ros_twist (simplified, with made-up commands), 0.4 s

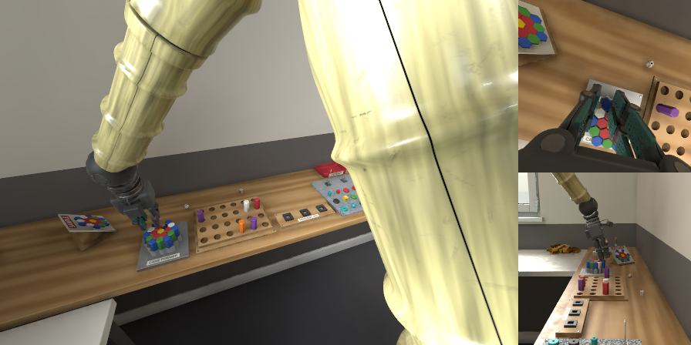R 609 224 87, 29 4 -96, 14 -99 0, 23. Camera 138 -17 511, 83 -16 -53, -19 -98 0

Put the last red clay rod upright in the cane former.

twist: {linear: {x: 0.002, y: -0.007, z: 0.024}, angular: {x: 0.00, y: 0.00, z: 0.00}}
gripper: {position: 0.023}
